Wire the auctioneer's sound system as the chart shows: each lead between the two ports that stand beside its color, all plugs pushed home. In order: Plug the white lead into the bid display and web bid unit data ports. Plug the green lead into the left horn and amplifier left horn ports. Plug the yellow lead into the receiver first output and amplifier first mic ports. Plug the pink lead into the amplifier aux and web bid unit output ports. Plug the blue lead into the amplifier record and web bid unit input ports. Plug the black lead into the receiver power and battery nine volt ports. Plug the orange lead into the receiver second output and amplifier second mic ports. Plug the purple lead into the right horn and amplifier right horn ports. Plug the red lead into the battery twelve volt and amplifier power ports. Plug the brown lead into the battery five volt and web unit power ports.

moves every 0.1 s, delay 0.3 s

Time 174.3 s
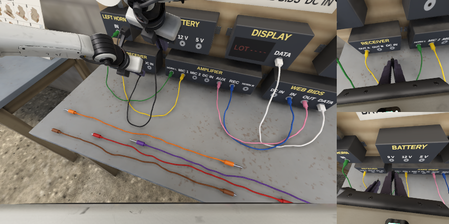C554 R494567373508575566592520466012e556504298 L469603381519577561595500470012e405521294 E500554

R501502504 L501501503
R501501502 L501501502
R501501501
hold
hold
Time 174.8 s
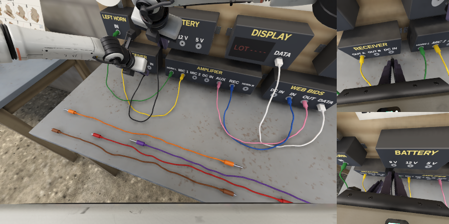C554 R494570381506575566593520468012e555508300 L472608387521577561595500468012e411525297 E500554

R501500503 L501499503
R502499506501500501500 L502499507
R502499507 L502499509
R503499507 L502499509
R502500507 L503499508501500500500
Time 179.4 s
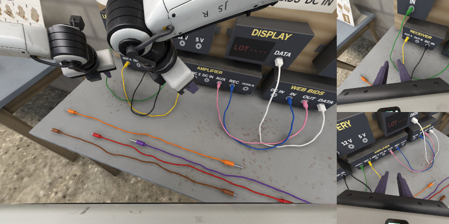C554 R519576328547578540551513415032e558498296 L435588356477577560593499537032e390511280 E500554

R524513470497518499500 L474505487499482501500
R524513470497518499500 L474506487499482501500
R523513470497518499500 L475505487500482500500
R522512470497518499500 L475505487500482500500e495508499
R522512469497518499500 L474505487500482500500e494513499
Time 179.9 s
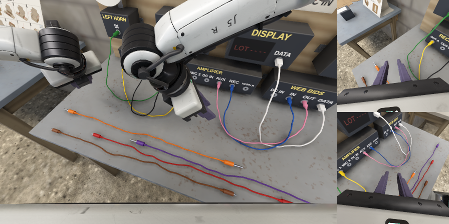C554 R533584308560579515515507401032e561498296 L418589346456577547573500569032e388511278 E500554

R522513470497517499500 L475506487500483500500
R520514472497517499500 L477507487500484501500
R516516476497514499500 L480510489500486501500
R513519482498510499500 L485514492500489500500
R507521490499506499500 L491518496500494500500
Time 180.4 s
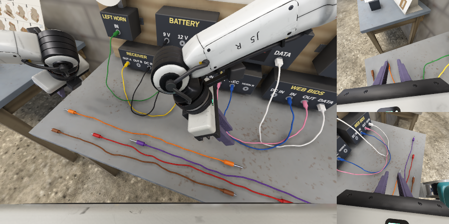C554 R545590293562578493485503401032e568500297 L405592339444577531548500588032e386515277 E500554

R503521496500503500500 L497520498500498500500
R501515500 L500516500
R500509500 L500509500
R499505500 L500504500500500500500
L500502500
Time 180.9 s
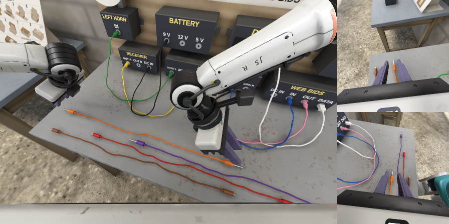C554 R551601284561577480468500405032e572507299 L398600336439576521533500595032e385519278 E500554

L500501500
hold
R500500500
hold
hold
R500508500500500500495 L501508500500500500495
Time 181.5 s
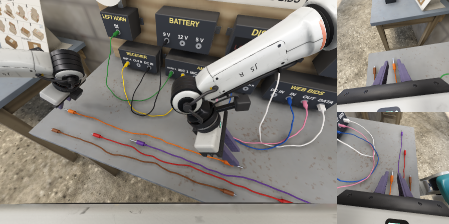C554 R550603284561577480468500405032e571509300 L398603336439576521533500595032e386520279 E500554

R500516500 L501517500
R500521500 L501522501499499500500
R499523501 L501524501
R500521501500501500500 L500521500
R500517500 L500517500e499514501
R500513499500500500500 L501513500e498514500
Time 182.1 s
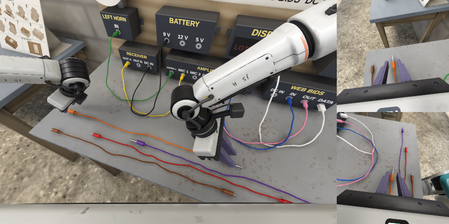C554 R550611284561577480468500405027e570513301 L399610336439577520532501595032e387523281 E500554

R500509500 L500510500
R500505500 L500505500
R500502500
hold
R500502500500500501474 L500501500500500500473
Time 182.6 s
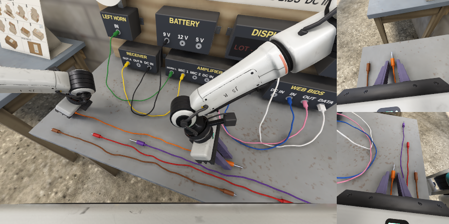C554 R550618284561576479467500405027e567519303 L399618336439577520532501595026e388530283 E500554

hold
hold
R500502500500500500500
hold
hold
hold
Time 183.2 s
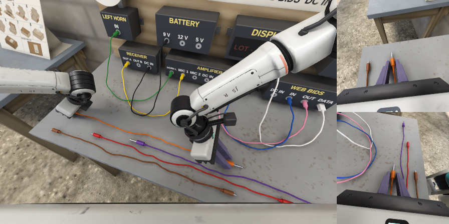C554 R550618284561577479468500405014e567519303 L399618336439576520532500595014e388530283 E500554

hold
R499496501 L501496499
R498490502 L502489499
R496480503500499500500 L505479499500501500500
R494473505500497500500 L508472499500503500500
R492471510500494500500 L510471502499506501500
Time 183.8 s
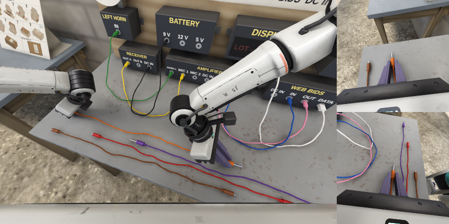C554 R550617285561576479468500405014e567519303 L399617335439577520532500595013e388529282 E500554

R491473515500490500500 L512474504499509502500
R491478520500487499500 L515478506499513502500
R491482523500484499500 L515481508499516502500
R491483525500482500500 L515483509499517502500
R491483526500482500500 L516484509499518502500
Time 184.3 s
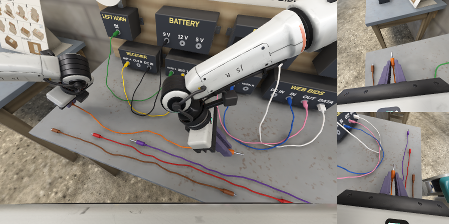C554 R546603290563577487479500402014e567510301 L405603336441576527543502590013e387523281 E500554

R491483525500483500500 L517483509499518502500
R491484525500483500500 L516483509499517502500
R491484525501482500500 L516483509499517502500
R490484525501482500500 L516484508499517503500
R490486525500482500500 L517487508499517502500
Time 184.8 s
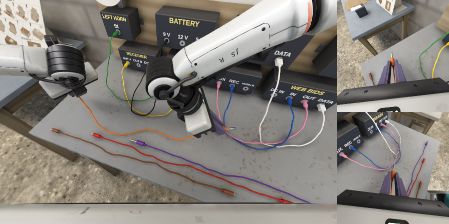C554 R541593304564577508512500401014e563505299 L414593341450574544570506571013e386518278 E500554

R490489526500483500500 L517490509499518502500e496492493
R489495525500483500500 L517496508499518502500
R489501525500482500500 L517502507499517502500
R489507525501482500500 L518508507499517502500
R490510524501483500500 L518511507499518502500
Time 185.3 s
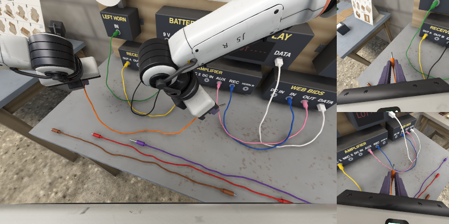C554 R535586318558577529545500411014e563500297 L423586346463573557589511543013e384514275 E500554

R489511524500482500500 L517512507499518502500
R488511524500482500500 L517511507499517502500
R488510524500483501500e504502501 L517511507499517502500
R489510524500483501500 L517512506499518502500
R489510524500482500500 L518512506499518502500
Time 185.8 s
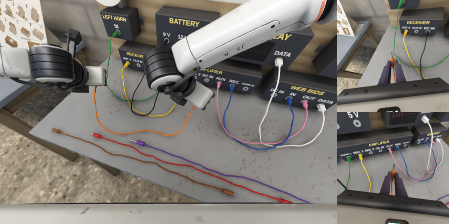C554 R529591332545576546572499431014e564502298 L432591350481574565598515511013e383516274 E500554

R489510523500482500500 L518511507499517502500
R490510522500485501500 L518511512499514502500e501510505
R493510520500488501500 L517510519499512501500
R498509518500492500500 L516509529500508501500
R501508515500496500500 L517507537500504500500
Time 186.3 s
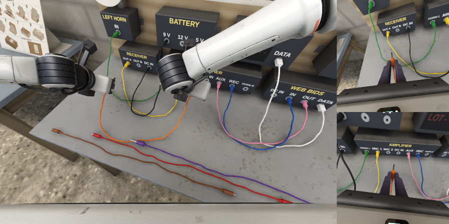C554 R522597346526577559592500461014e568505299 L443598355501575566595520476013e383520275 E500554

R503509514 L517506541
R505509515 L515506543
R506509516501500500500 L513507539
R506510517 L511509532501500500500
R507511518 L508511523
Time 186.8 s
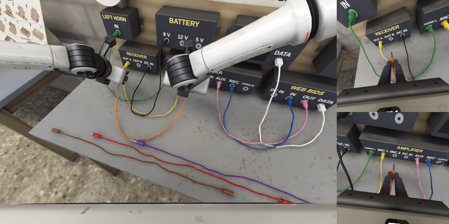C554 R522601354521577560595499468014e569508300 L451602373506575565593520469013e392521285 E500554

R506511517 L505510515
R504507512 L503507508
R502504507 L501504504
R501501504 L500502502
R501500502 L500501501
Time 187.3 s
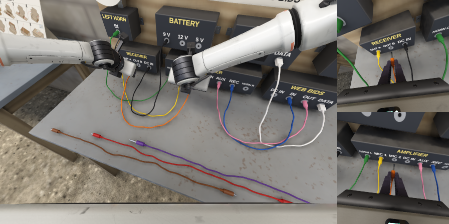C554 R525607363521576561595500468014e570514301 L456607387506575566593521469013e403526293 E500554

hold
hold
R500500500
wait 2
R501500502 L501499503
R501500505 L502498507
R502500507 L502499508
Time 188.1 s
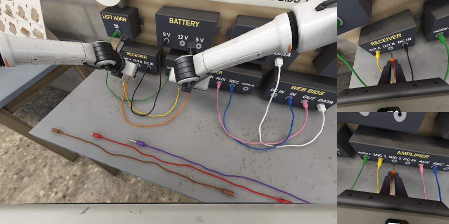C554 R526608365521576561595500468014e570515302 L456608388506575566593520469013e404527294 E500554

R502500507 L502499508
R503500507 L503499508
R503500507e504506501 L503500508
R502500507e506508501 L502501507
R502500506e505507501 L502500506
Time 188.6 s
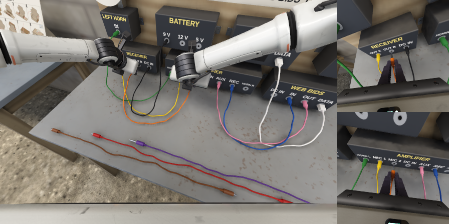C554 R526608368521576561595500468014e571515302 L457607392506575566593520469013e407527295 E500554

hold
hold
hold
R502500504 L501500504
R503500508 L502500508
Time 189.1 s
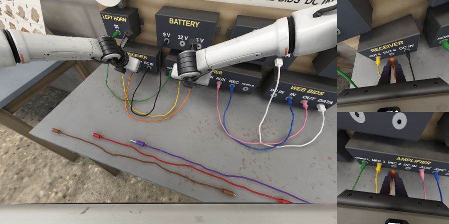C554 R527608371521576561595500468014e573519302 L458608394506575566593520469013e410528297 E500554

R504500511 L504500511501500500500
R505500514501500500500 L505500514
R505500514502500499500 L505500515
R506500518 L506500518502501499500
R507500519 L506500519503501499500
R506500516 L506500516503500499500
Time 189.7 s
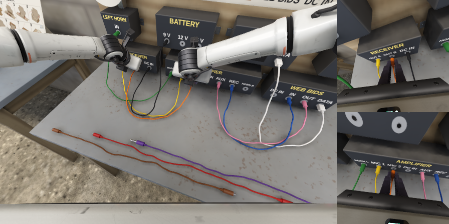C553 R528608374521577561595500468014e573520303 L459608397505575566593521469013e413530299 E500554

R506500516 L506500516
hold
hold
R504500508 L504499508503501499500
R501500501501500500516 L501499501502501500516
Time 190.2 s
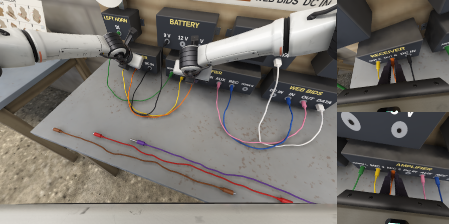C553 R529608378521577560595499468014e572521304 L460608401505576565593521469014e416531301 E500554

R500500500 L500499500501501500500
hold
hold
hold
hold
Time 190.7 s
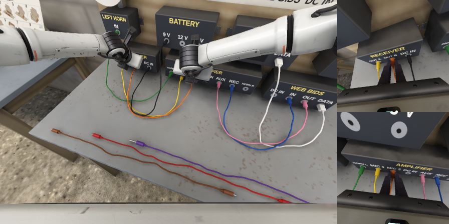C554 R529608376521577560595500468014e573520303 L460608399505576565593521469013e415530299 E500554

R499500499 L499500499
R498497496 L499497495
R497492491 L499492491
R495485483 L499486483
R492482476 L501482476e484482491
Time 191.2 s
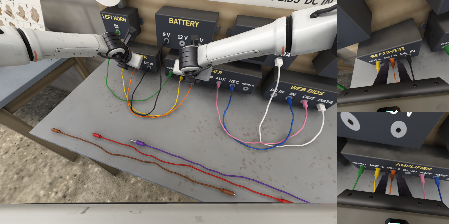C554 R529608376521577561595499468030e573520303 L460608399505575566592521468029e414530299 E500554

R490485471 L506482471e487480491
R489490469 L511484469
R489494470 L511486468
R490498472 L506488467
R491500474 L498489465
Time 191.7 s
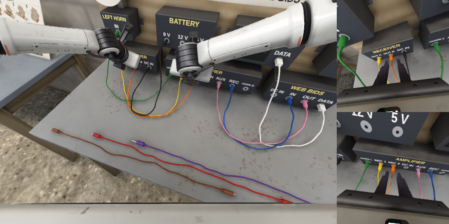C554 R526601365521577561595500468030e574513301 L461600389505575566592521468029e407522295 E500554

R491501476 L491489463
R493500478500501500500 L488489463500499499500
R497499479500502500500 L488490465500497499500
R504497482500504500500 L489491468500493500500
R510496485499505500500 L490493472500489500500
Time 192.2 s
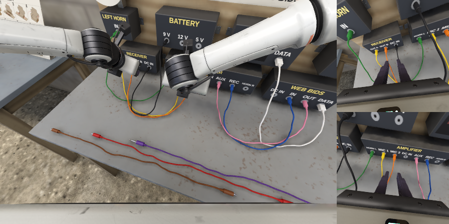C554 R520599350521577561595500468030e571510300 L462592369505575566593521469029e398516288 E500554

R517495488499507500500e506492496 L490495475500486499500e502493499
R521494489500509500500 L491496477500483498500
R523493489500510500500 L491497478501482499500
R523492490500509500500 L492497478501482499500
R523493490500509500500 L492497477501482499500
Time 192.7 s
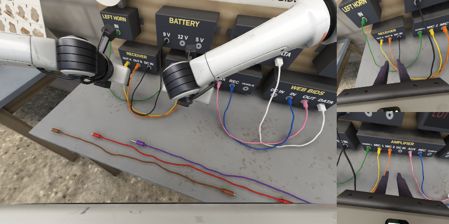C554 R524597341525577559592500461030e572508299 L456588352496574567597520484029e392512282 E500554

R523493490500509500500 L491496477501482499500
R522493489499509500500 L492496477501482498500
R522493489500510500500 L492497477501482498500
R522493489500510500500 L491497476501481499500
R523493490500509499500 L492496476501482499500
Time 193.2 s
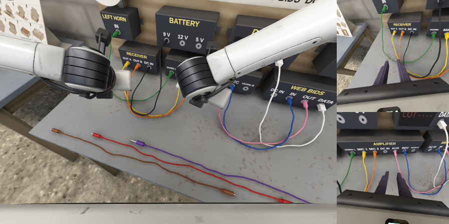C554 R537593335535577554584501445030e579504297 L451585340475573564597517518029e398510286 E500554

R523493489500509499500 L493496476501482499500e515492506
R522493489500509500500 L492497476501482498500e519483502
R522493489499509500500 L493496476502482498500e520476499
R523493489499510500500 L493496475501482499500e521476498
R523493489500510500500 L492497475501482499500e518479497
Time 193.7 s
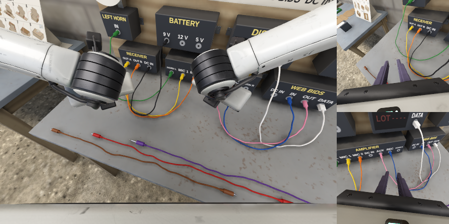C554 R549589329544577547573500431030e586502294 L447583326457572554585513551029e406508290 E500554

R522494489500509499500 L492497476501481498500e513486497
R521494489500509499500 L493496475501481498500e512485496
R522494489500509500500 L494496475501482498500e511486495
R522494489500509500500 L494497475501482498500e506492497
R522494489500509500500 L494497475501482499500
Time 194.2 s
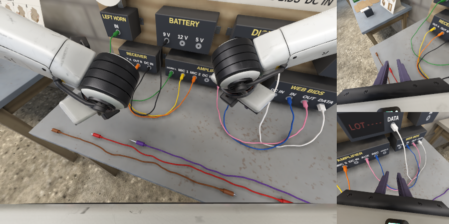C554 R562585323551577538559500419030e594500289 L443581312443572539563509577029e415497289 E500554

R522494489500509499500 L493497475501482499500
R522494489500510499500 L494496474501482498500
R522494488500510500500 L494496474501482498500
R521494488500509500500 L494497475501482499500
R522494489500509500500 L495497475501482499500
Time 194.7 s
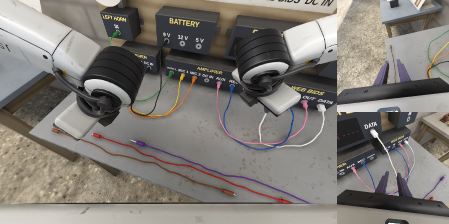C554 R574582317557577529544500410030e603500283 L439580298435573519533505594029e418493288 E500554

R521495489499509500500e513499486 L495497475501482498500
R520494489499508499500 L496497476501484498500
R518494491500508499500 L496497479501485499500e493495493
R513497493500506500500 L497498485500489499500
R508498496500503500500 L498498491500493500500
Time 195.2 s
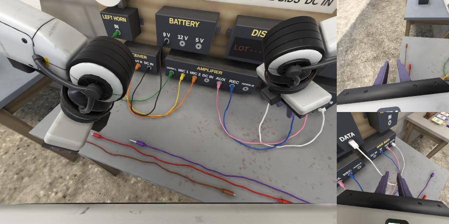C554 R586579310561577518528500404030e611500276 L437578284434575498499501600029e414492285 E500554

L499499496
R501500500
hold
R500500500500501500500
L500500500
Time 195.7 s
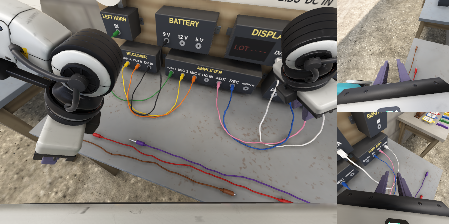C554 R592577307563577512519500402030e616501272 L435576277437576488481500598029e412490283 E500554

B500500499
B500500492
B500500480
B500500465
R501500499 L501500500 B500500452
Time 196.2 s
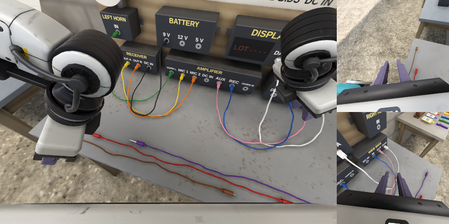C554 R593577307563577512518500402030e615501272 L435577277436576488481500598029e411490283 E500554

B500500442
R501500499 L501500500 B500500435
B500500430
B500500429
L500500501 B500500431
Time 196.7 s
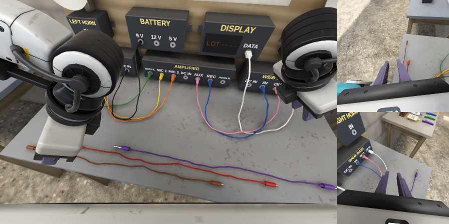C554 R593577307563577512518500402030e614501274 L435577277436576487481500598029e410490281 E500554

B500500436
B500500444
B500500454
L499500499 B500500467
R499500501 B500500481
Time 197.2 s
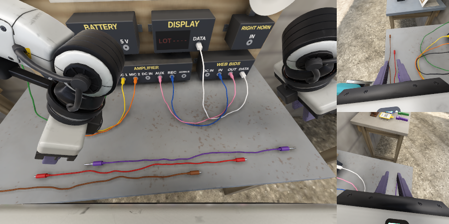C554 R593577307563577512519500402030e615501274 L436577277436576487481500598029e410490281 E500554

hold
R499500501
hold
hold
hold
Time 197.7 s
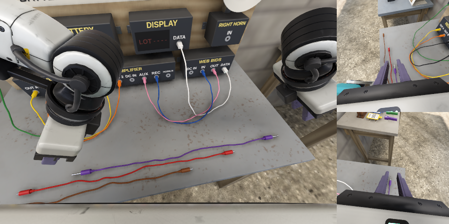C554 R593577307563577512518500402030e616501271 L435577277436576487481500598029e412490283 E500554

R500506500 L500506500
R500513501 L500514499
R500524501 L501525499
R500533502500499500500 L501533499
R500537502 L501537499500499499500
R500535501 L501537499
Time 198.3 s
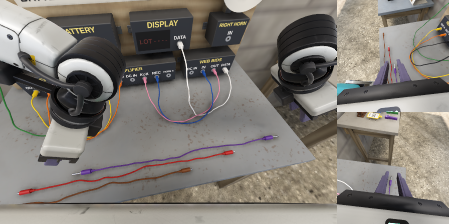C554 R592581308563577512518500402030e615503274 L435581277436576488481500598029e414494286 E500554

R500530500501500500500 L501531499e511516512
R500524500 L500524500
R500515500e496504506 L500515500
R500508500 L500508500
R500504500 L500504500
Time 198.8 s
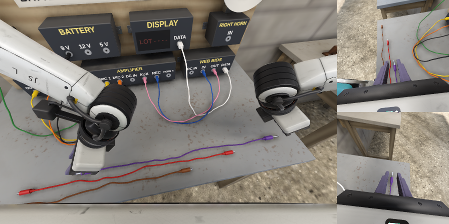C554 R593598308563576512519500402030e613510280 L436598276437576487480501598029e418503293 E500554

L501502500
R500501501
L500500500
hold
hold
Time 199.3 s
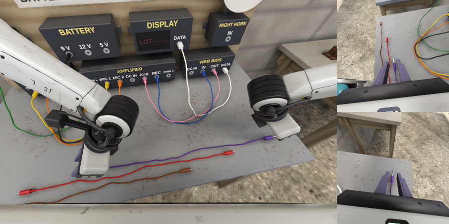C554 R593603308563577513519500402030e612512282 L436603276437576487480501598029e420506295 E500554

R499508499500500500497 L500508500500500500497
R499516498e498515506 L500516501
R500521499e500522506 L499522501
R500523499e499520506 L499523501
R500521499500500500500e498514506 L500521501
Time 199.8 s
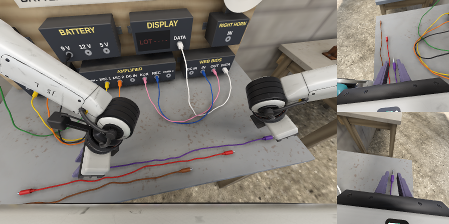C554 R592606308563577513519500402030e611513283 L436606276437577487480501598029e420507296 E500554

R499517500 L500517500e500517505
R499513500 L500513500e495518504
R500510500e502511501 L500510500e495515502
Le497508501
L500501500
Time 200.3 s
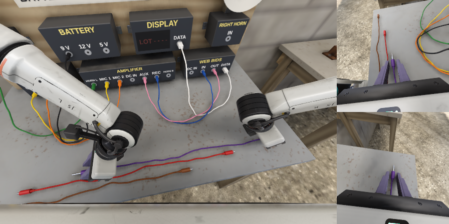C554 R592617308563576512519500402027e610522286 L436617276437576487480501598026e423516299 E500554

R501501500 L500501500
R501501500500500500474 L500501500500500500474
hold
hold
hold
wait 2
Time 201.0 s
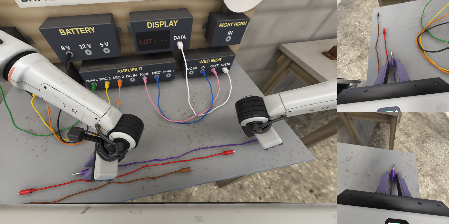C554 R592619308563576512519500402027e610525287 L436619276437576487480500598026e422520300 E500554

hold
hold
R499496501 L501496500
R497489501 L502489501
R495479500500499500500 L505480502500501500500
R493473502500497500500 L510473504500503500500
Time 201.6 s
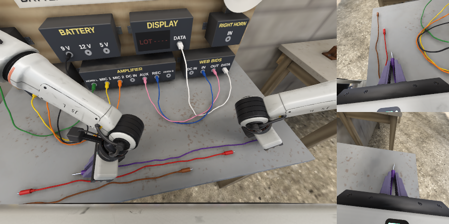C554 R592618308563576512519500402013e610525287 L436618276437577487480500598013e422520300 E500554

R493472507500494500500 L514471508500506500500
R492473512500491500500 L518474513500510500500
R493477517500487499500 L522478518500513501500
R493480521500484499500 L525482521500516501500
R493482523500482500500 L526483522500517500500
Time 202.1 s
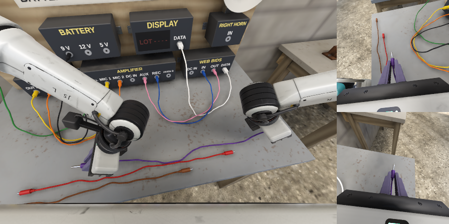C554 R589606310562577517526500403013e611519285 L441606279437577492487500599013e422512298 E500554

R493483523500482500500 L526484522500518500500
R492483523500482500500 L527484522500518500500
R492482523500483500500 L527484523501518499500
R492482523500483500500 L527483522500517499500e517484493
R492482522500482500500 L528484522500517500500e520477489
